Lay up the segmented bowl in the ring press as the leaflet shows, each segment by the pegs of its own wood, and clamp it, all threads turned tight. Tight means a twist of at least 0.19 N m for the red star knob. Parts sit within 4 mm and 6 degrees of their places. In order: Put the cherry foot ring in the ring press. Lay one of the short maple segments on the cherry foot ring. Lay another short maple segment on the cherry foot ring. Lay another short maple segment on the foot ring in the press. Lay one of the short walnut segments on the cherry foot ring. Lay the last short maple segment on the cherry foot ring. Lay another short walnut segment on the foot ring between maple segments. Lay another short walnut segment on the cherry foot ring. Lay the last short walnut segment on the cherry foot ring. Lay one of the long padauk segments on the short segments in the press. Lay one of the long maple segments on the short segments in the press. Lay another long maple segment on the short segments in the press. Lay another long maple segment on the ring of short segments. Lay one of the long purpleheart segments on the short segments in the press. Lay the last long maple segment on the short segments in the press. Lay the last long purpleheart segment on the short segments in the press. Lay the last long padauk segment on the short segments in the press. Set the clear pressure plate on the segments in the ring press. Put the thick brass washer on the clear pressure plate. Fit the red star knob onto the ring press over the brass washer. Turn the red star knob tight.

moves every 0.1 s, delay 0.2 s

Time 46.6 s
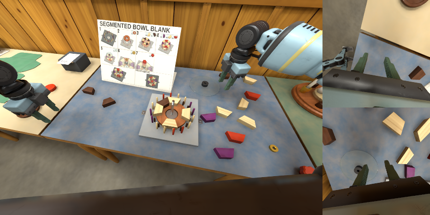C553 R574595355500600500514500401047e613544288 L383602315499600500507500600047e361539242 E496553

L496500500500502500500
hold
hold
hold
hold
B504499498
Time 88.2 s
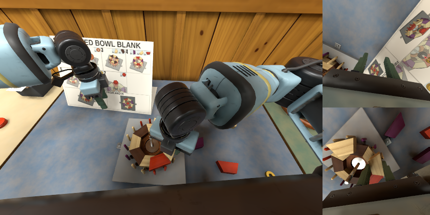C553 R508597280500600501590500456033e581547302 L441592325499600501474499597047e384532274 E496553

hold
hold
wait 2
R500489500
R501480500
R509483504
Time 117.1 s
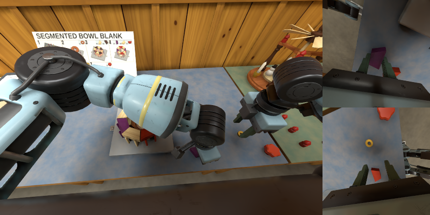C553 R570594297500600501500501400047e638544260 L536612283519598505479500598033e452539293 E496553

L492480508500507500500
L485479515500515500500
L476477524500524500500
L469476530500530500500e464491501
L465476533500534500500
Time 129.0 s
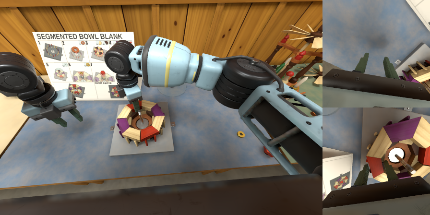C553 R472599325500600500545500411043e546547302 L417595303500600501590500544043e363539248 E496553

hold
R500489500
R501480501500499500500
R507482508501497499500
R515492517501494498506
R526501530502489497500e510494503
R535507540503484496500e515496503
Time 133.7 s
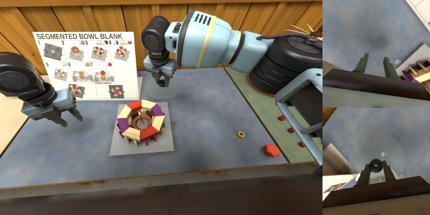C553 R500587346509598518591500458035e565537304 L417595304500600501590500544043e364539248 E496553

R471482447e484487498
R472490448
R474497452
R480504463
R487506476
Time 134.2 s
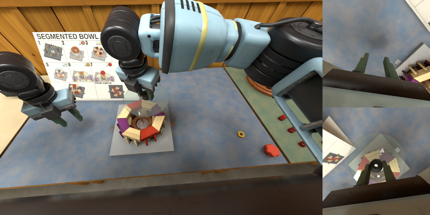C553 R485578318509598518591500458035e558530303 L417595304500600501590500544043e364539248 E496553

R494505489
hold
hold
hold
R500499500
hold
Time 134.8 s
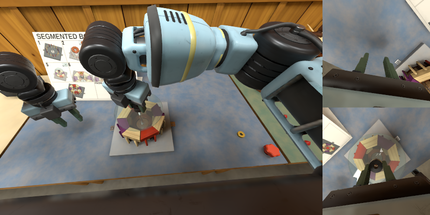C553 R480580309509598518591500458035e552532302 L417595304500600501590500544043e364539248 E496553

R500501501500501499500
R499503502
R499505501
R500504500
R500505500
R500505500
hold
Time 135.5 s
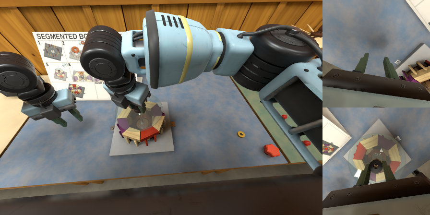C553 R480582310510598518590499457035e552533302 L417595304500600501590500544043e364539248 E496553

hold
R500500499
hold
R500501500
R500507500
R500515500
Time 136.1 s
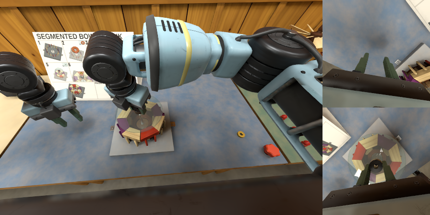C553 R480584310510598518590499457035e552534303 L417595304500600501590500544043e364539248 E496553

R500518500
R500517500
R500512500
R500506500500500500512
R500502500e500497500
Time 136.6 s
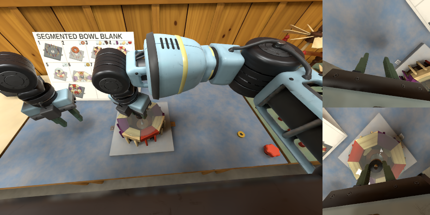C553 R480592310510598518590499457035e552538303 L417595304500600501590500544043e364539248 E496553

hold
hold
hold
hold
R500489500
R501479500
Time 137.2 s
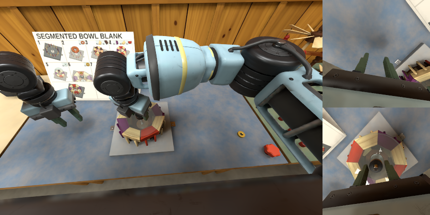C553 R480593310510598518590499457047e552538303 L417595303500600501590500544043e364539248 E496553

R503476500
R509480499500500500495
R523488498499501501500
R537498496498501501500
R550504495497500501500
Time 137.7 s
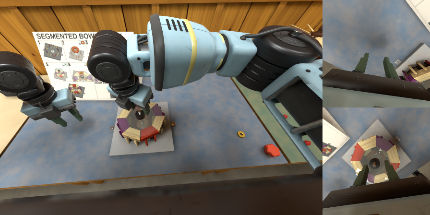C553 R483583309509598518590499457041e554533303 L417595303500600501590500544043e364539248 E496553

R556508494497500501500e559507497
R558511494497500502500e562505491
R558512494497500501500
R558512494497500501500
R558514494496500501500
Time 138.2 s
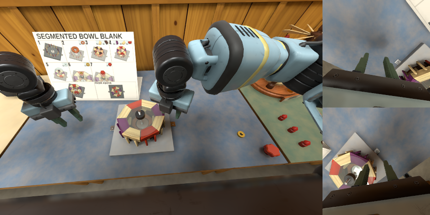C553 R512587307506599513590500457042e582537302 L417595304500600501590499544043e364539248 E496553

R558513494497501502500
R558513494497501501500
R557514494497500501500
R556514495497500501500
R558514495497500501500e544502451
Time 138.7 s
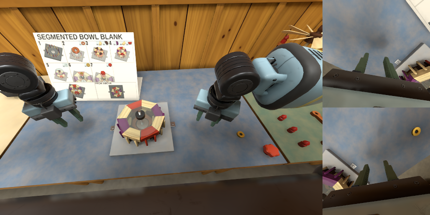C553 R544595304504600508590500456042e614543287 L417595304500600501590499544043e363539248 E496553

R557514495497500501500e538500450
R554514494497500501500e530501452
R548513495498501501500
R537510497499501501500
R524506498499500500500
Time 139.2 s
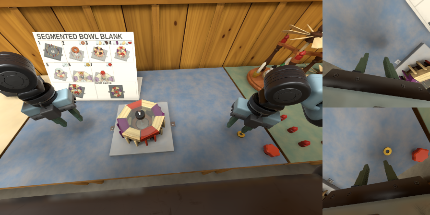C553 R574602301501600502590500456042e637545261 L417595304500600501590499544043e363539248 E496553

R512503500499500500500
hold
R500500500
hold
R500502500
R500512501
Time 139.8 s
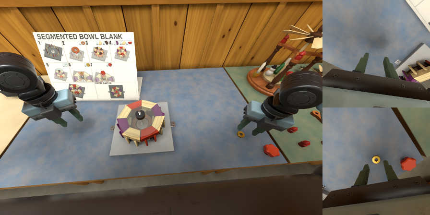C553 R583605300500600500590500456042e642545250 L417595304500600501590500544043e364539248 E496553

R501523501500499499500
R501525500
R500520500
R500511500
R500503500
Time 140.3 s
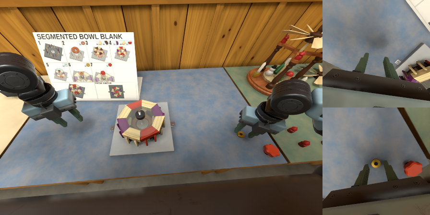C553 R584613300501600500590499457042e642547251 L417595304500600501590500544043e364539248 E496553

hold
R500500500500500500460
R500500500500500500460
R500500500500500500460
R500500500500500500472
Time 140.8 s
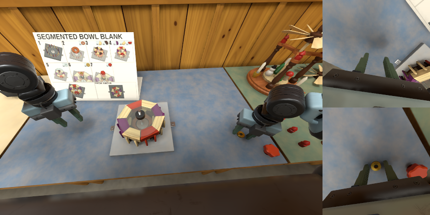C553 R584615300501600500590499457035e641548251 L417595304500600501590500544043e364539248 E496553

hold
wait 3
R499492500
R496484500
R485481502
R471483503
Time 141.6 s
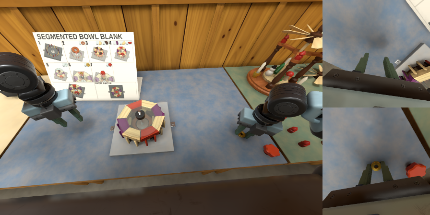C553 R583613300501600500590499457027e641547251 L417595304500600501590500544043e363539248 E496553

R457482505e482496538
R447480505
R443479505
R442480506
R441481506
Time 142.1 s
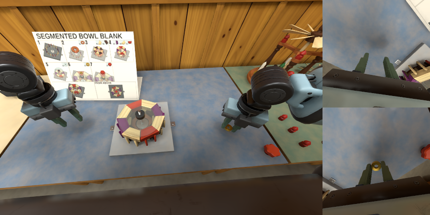C553 R562602302501600501590499457027e633545267 L417595303500600501590500544043e364539248 E496553

R440482506e452491543
R440482506e449489538
R440483505e447489533
R441484506
R441484506
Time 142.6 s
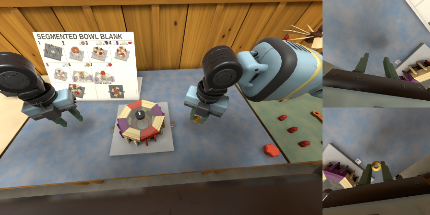C553 R530592305501600501590499456027e608542291 L417595304500600501590500544043e364539248 E496553

R440485506
R440487505
R443489505e445489507
R448492506
R460497505
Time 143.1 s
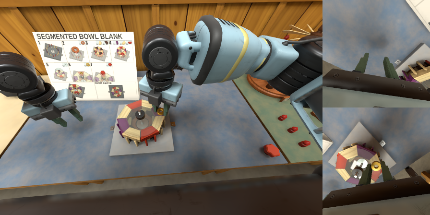C553 R497584308501600500590499457027e576538303 L417595304500600501590500544043e364539248 E496553

R474501503
R488502502
R497501501
hold
hold
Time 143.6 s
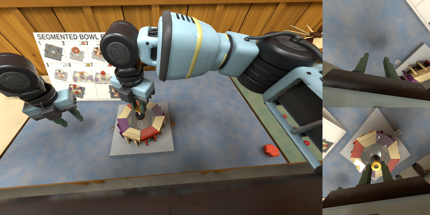C553 R481583310501600500590499457027e557536303 L417595304500600501590500544043e364539248 E496553

R499503500500501500500
R498505500
R499506500
R500505500
R500505500
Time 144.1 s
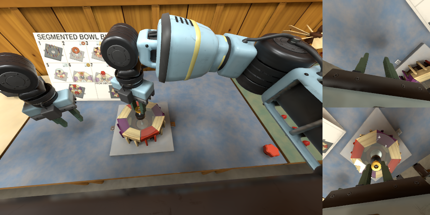C553 R480585310501600500590500456027e557536303 L417595304500600501590500544043e364539248 E496553

R500505500
R500504500
hold
hold
hold
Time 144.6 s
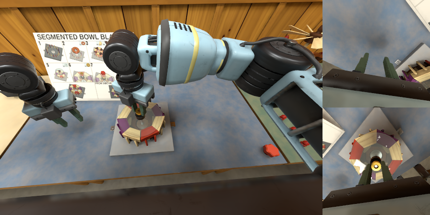C553 R480587310501600501590500456027e557538304 L417595304500600501590500544043e364539248 E496553

R500504500
R500509500
R500509500
R500505500500500500512
hold
hold
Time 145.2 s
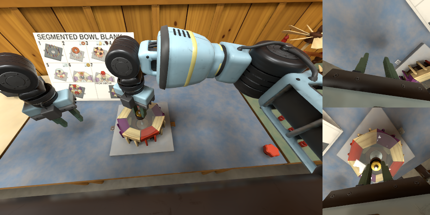C553 R480590310501600500590500456027e557540304 L417595304500600501590500544043e364539248 E496553

hold
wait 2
R500491500
R502482501500500500519
R512483502
R525491503e524494501
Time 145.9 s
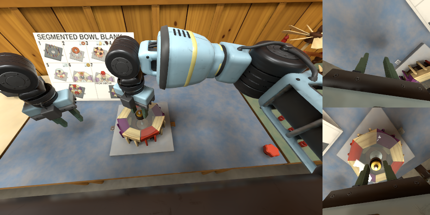C553 R480589310501600501590500456039e557539304 L417595304500600501590500544043e364539248 E496553

R540499504500499500500e539497500
R551504505e552501497
R557507504500499500500
R559510501500498500500
R560510499
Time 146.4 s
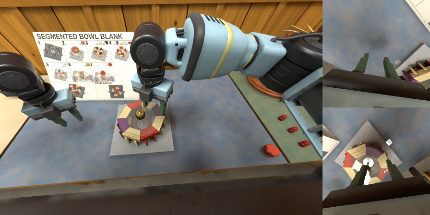C553 R497585312500600501590500456058e573537303 L417595304500600501590499544043e364539248 E496553

R560510497500499500500
R559511494e556504474
R559512492499499500500
R559512489499498499500
R558512487
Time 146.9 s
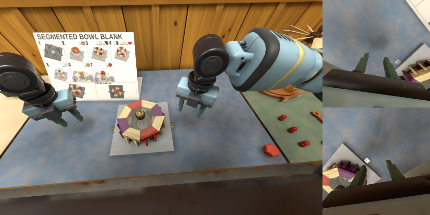C553 R530590311500600502591501459058e605541293 L417595304500600501590500544043e363539248 E496553

R557512485500499500500
R556511482500499500500
R555511480500498500500
R555511478
R554510475
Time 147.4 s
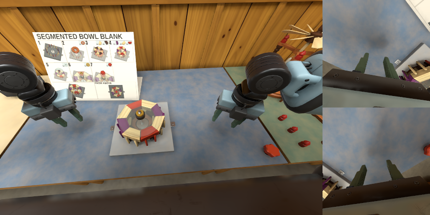C553 R561597303500600501592501461058e631544270 L417595304500600501590499544043e363539248 E496553

R553510473500499499500
R549509473
R543507475500499500500
R533505480
R522503486e502498471
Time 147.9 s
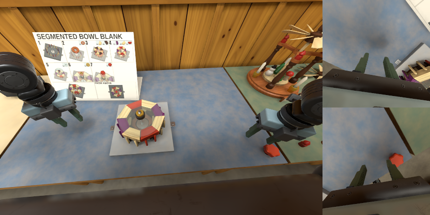C553 R591603290500600501593500463058e646543236 L417595304500600501590499544043e363539248 E496553

R511501493e501502486
hold
hold
hold
hold
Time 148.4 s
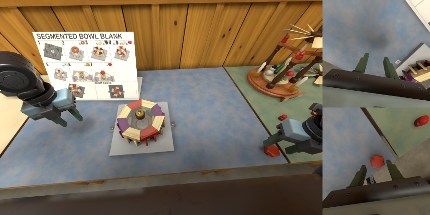C553 R601604283500600501593501464058e648541221 L417595304500600501590500544043e364539248 E496553

hold
R502508499500499500500
R503516498499498500500
R502516498
R501512499
hold
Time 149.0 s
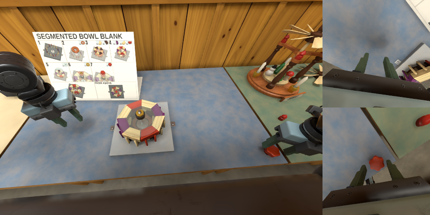C553 R602607283500600500594500465058e648541221 L417595304500600501590500544043e364539248 E496553

R500502500
hold
R500500500500500500460
R500500500500500500460
R500500500501500500460
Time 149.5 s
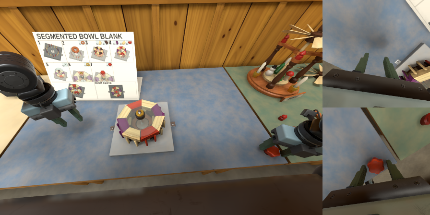C553 R602611282500600500594500466058e648541222 L417595304500600501590500544043e364539248 E496553

R500500500501500500490
R500500500500500500490
R500500501499500500490
hold
R500500500
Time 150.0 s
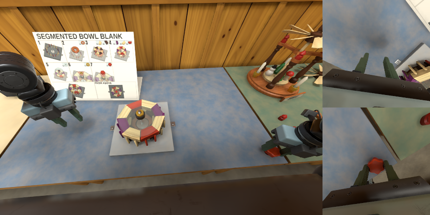C553 R602611282500600501594500466044e648541221 L417595304500600501590500544043e364539248 E496553

hold
hold
hold
R500492501
R497484502500499500500
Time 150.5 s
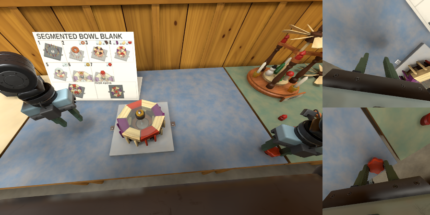C553 R602611282500600500594500466044e648541222 L417595304500600501590500544043e364539248 E496553

R487483508500495500500
R476486515500491500500
R464486522500487500500
R455484527500484500500
R450483528500482500500
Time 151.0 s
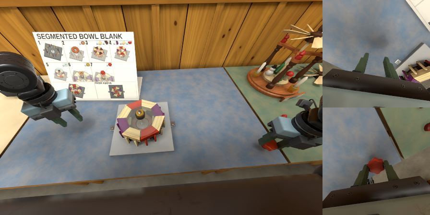C553 R595603287500600500597500475044e647542228 L417595304500600501590500544043e363539248 E496553

R449483526500481500500e478497563
R447484523500481500500e472495561
R445484522501481500500e465495559
R444486519500481500500e461496555
R444486517500481500500e458495550
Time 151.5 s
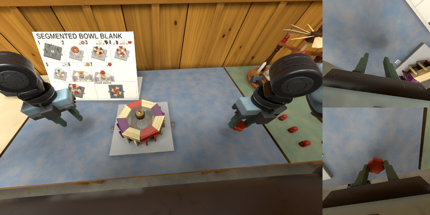C553 R567594301500600500600500510044e637543262 L417595304500600501590500544043e364539248 E496553

R444485515500481501500e455493544
R443485513500480501500e453491539
R442486511501480500500
R442488508501481500500
R441488505500481501500
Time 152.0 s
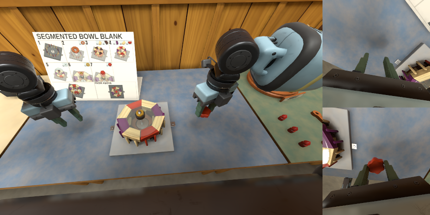C553 R535586310500600500589500545044e612539289 L417595304500600501590500544043e363539248 E496553

R440488503500481501500
R440489501501481500500e444490516
R441490498501481500500e444489511
R444493496500482501500e445494507
R449495496500484501500e450498503
